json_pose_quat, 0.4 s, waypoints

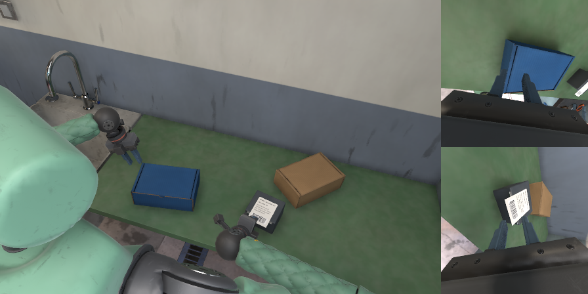R 544 -293 125, 79 -20 -58, 56 -14 82, 30. L 677 205 145, 6 -33 -94, 15 -93 34, 32. Base. Camera -113 -320 1111, 70 16 -70, 27 -96 4
{"right": {"position": [0.544, -0.293, 0.125], "rotation": [0.363, 0.701, 0.546, 0.280], "gripper": 0.030}, "left": {"position": [0.677, 0.205, 0.145], "rotation": [0.171, 0.982, 0.079, 0.015], "gripper": 0.032}, "base": [0.000, 0.000, 0.000]}

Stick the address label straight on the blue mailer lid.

{"right": {"position": [0.565, -0.298, 0.086], "rotation": [0.478, 0.625, 0.489, 0.376]}, "left": {"position": [0.676, 0.205, 0.146]}}
